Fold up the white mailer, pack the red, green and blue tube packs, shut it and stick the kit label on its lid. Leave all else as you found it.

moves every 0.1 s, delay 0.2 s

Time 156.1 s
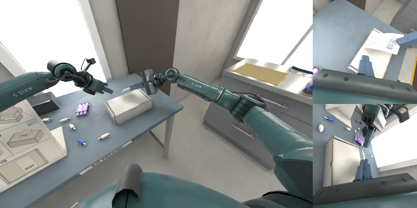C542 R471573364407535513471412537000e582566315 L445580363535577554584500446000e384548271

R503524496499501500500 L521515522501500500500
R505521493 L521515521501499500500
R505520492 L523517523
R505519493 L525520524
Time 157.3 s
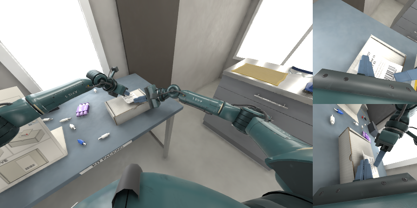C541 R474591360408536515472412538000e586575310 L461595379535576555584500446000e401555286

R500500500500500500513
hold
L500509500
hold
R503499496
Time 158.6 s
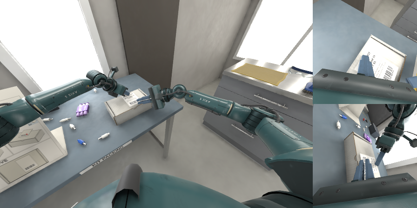C541 R480589357408537513470413540001e592573308 L461595379535575556584501446000e401555286

R517512522498500498500
R517518515 L500507500
R508522507 L500505500
R501518502 L505505493
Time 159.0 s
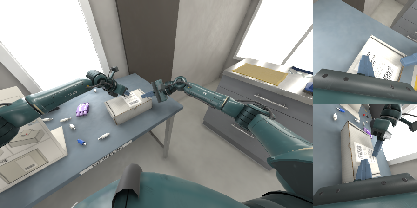C541 R485590368410542509466417544000e588572311 L461595379535575556584500446000e401555286

L515505481
R500512501 L522506473
L524506470e494498496
L525506469
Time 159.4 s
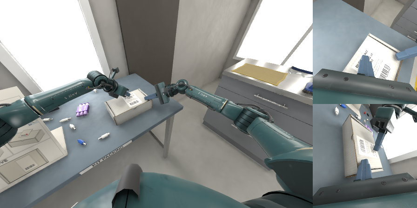C541 R488594370409541509467416544000e587575309 L464595376534576556585501447000e400555285

L525506469
L526506481
L529505501
L521504517
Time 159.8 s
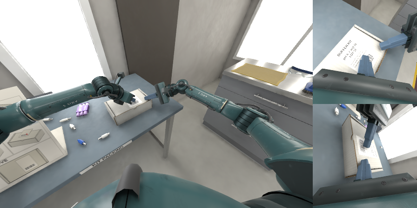C541 R487594370409540509467416544000e587575309 L473596363534576556585502447000e397554283

L499504528
L481503532
L474503534
L472503535
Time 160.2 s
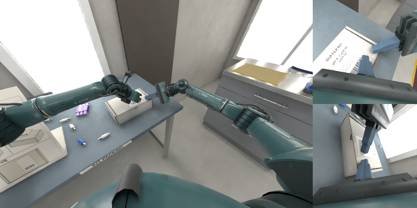C541 R488594371409540511468416543000e587575310 L479596368535576555584500446000e404555288

L470502534
L471503521
L469503501
L467504486
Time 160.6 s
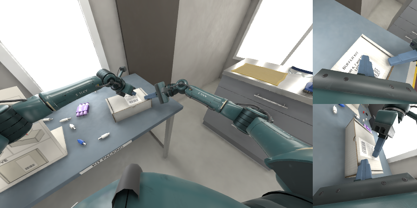C541 R487594371409540511468415543000e587575310 L469595381535576554584500446000e407554290

L468504480
L481504476
R501512498 L502505472
L518505469
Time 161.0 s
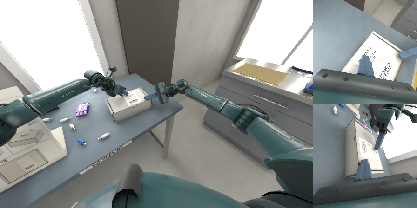C541 R487594370409540510468416543000e587575309 L457595378535576555584500446000e398555284

L527506468e494498495
L528506468
L529506467
L523506474
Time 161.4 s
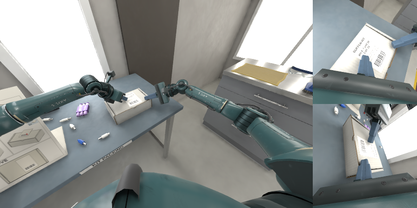C541 R488594370409540510468416543000e587575309 L462595366534576556585501447000e392554279

L512505487
L505505496
hold
hold
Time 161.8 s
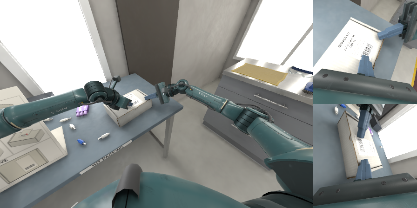C541 R488594370409540510467416543000e587575309 L470596356534576556585501447000e392555278

R498497500e501491504 L500497498
R501484500499500498540 L497489495498501500540
R513473502500500499540 L489480485500500500540
R528470503500500499540 L483477472500500500540
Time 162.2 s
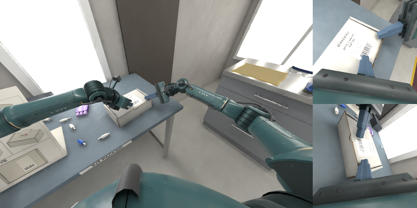C542 R488592370410542509466417544000e588573309 L470595355534576555584500446000e392554278

R534470503500500500540 L480478467500500499540
R534471503500500500540 L480480468500500500540
R534472503500500500536 L480480467500500500540
R532474504 L481479467
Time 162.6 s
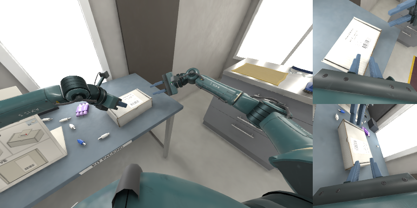C542 R500579371410542510466417544035e595567308 L462585343535576555584500446031e384550270

R520484502 L481479467
L482481470
R500500500 L488489482
L496497494
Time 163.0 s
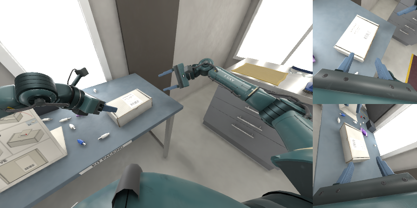C542 R510571372410542510466417544066e602562306 L454576329535576555584500447066e375546256

Le500495500
hold
hold
hold
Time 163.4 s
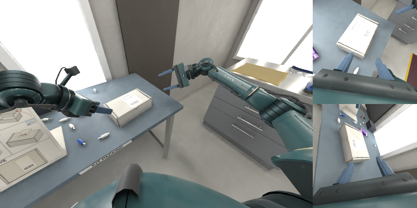C542 R510570372410542510466417544066e602562306 L452574326534576555584500446067e373543251

hold
L500500500
hold
hold
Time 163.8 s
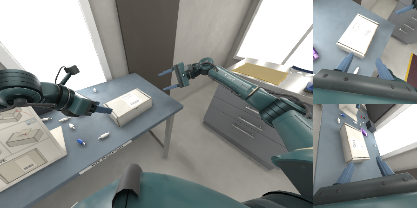C542 R510570372410542510466417544066e602562306 L452573326535576555584500446067e373543251

hold
hold
hold
hold
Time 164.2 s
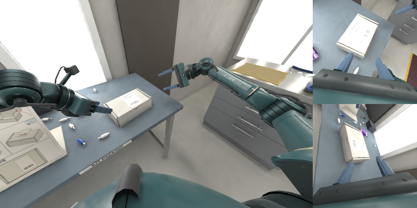C542 R510570372410542510466417544066e602562306 L452573326535576555584500446067e373543251

done
